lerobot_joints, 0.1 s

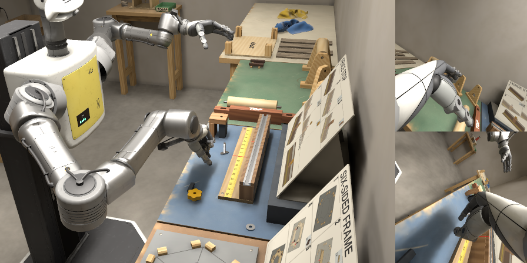R joints 62 56 -59 130 76 -50 -28, 543 -33 41, 40 16 -90, -28 96 5, 10, tips 15 32 134, 17 69 136, 7 47 80, -11 44 71. L joints -57 74 53 139 29 -22 126, 461 479 264, 72 -59 -38, -68 -70 -22, 104, tips 9 10 133, 25 -112 135, 6 -113 135, -11 -113 131. Torso joints 578. Base. Camera 808 -1088 750, -24 84 -49, 97 26 -2
{"right_j1.pos": 61.8, "right_j2.pos": 55.8, "right_j3.pos": -59.2, "right_j4.pos": 130.3, "right_j5.pos": 76.3, "right_j6.pos": -50.0, "right_j7.pos": -28.2, "right_grip.pos": 10, "right_thumb_x.pos": 15.5, "right_thumb_y.pos": 31.7, "right_thumb_z.pos": 134.1, "right_index_x.pos": 16.7, "right_index_y.pos": 69.1, "right_index_z.pos": 135.5, "right_middle_x.pos": 6.9, "right_middle_y.pos": 47.2, "right_middle_z.pos": 80.4, "right_ring_x.pos": -10.8, "right_ring_y.pos": 43.5, "right_ring_z.pos": 71.3, "left_j1.pos": -56.6, "left_j2.pos": 74.3, "left_j3.pos": 52.7, "left_j4.pos": 138.9, "left_j5.pos": 29.4, "left_j6.pos": -22.1, "left_j7.pos": 126.3, "left_grip.pos": 100, "left_thumb_x.pos": 8.8, "left_thumb_y.pos": 9.9, "left_thumb_z.pos": 133.1, "left_index_x.pos": 24.9, "left_index_y.pos": -112.5, "left_index_z.pos": 134.8, "left_middle_x.pos": 6.5, "left_middle_y.pos": -112.5, "left_middle_z.pos": 135.3, "left_ring_x.pos": -11.3, "left_ring_y.pos": -113.2, "left_ring_z.pos": 131.3, "t1.pos": 578.3, "forward.pos": 0.0, "left.pos": 0.0, "turn_left.pos": 0.0}

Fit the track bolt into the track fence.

{"right_j1.pos": 65.6, "right_j2.pos": 56.9, "right_j3.pos": -56.9, "right_j4.pos": 130.8, "right_j5.pos": 80.9, "right_j6.pos": -51.9, "right_j7.pos": -26.8, "right_grip.pos": 10, "right_thumb_x.pos": 15.3, "right_thumb_y.pos": 31.6, "right_thumb_z.pos": 134.1, "right_index_x.pos": 15.9, "right_index_y.pos": 68.6, "right_index_z.pos": 135.0, "right_middle_x.pos": 6.8, "right_middle_y.pos": 47.1, "right_middle_z.pos": 80.3, "right_ring_x.pos": -10.8, "right_ring_y.pos": 42.8, "right_ring_z.pos": 71.4, "left_j1.pos": -56.6, "left_j2.pos": 74.3, "left_j3.pos": 52.7, "left_j4.pos": 138.9, "left_j5.pos": 29.5, "left_j6.pos": -22.0, "left_j7.pos": 126.3, "left_grip.pos": 100, "left_thumb_x.pos": 8.8, "left_thumb_y.pos": 9.9, "left_thumb_z.pos": 133.1, "left_index_x.pos": 24.9, "left_index_y.pos": -112.5, "left_index_z.pos": 134.8, "left_middle_x.pos": 6.5, "left_middle_y.pos": -112.5, "left_middle_z.pos": 135.3, "left_ring_x.pos": -11.3, "left_ring_y.pos": -113.2, "left_ring_z.pos": 131.3, "t1.pos": 578.3, "forward.pos": 0.0, "left.pos": 0.0, "turn_left.pos": 0.0}
